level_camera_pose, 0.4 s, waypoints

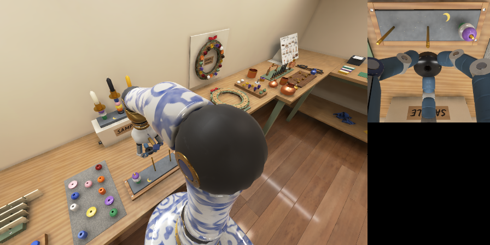R -143 488 347, -1 100 0, -99 -1 -12, 28, tips 0 -22 146, 17 10 146, -21 12 146. Base. Camera 682, 0 69 72, 100 0 0
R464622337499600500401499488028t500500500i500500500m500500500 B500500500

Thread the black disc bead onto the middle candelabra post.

R465631336499600500401499488013t499523488i476484484m527482482
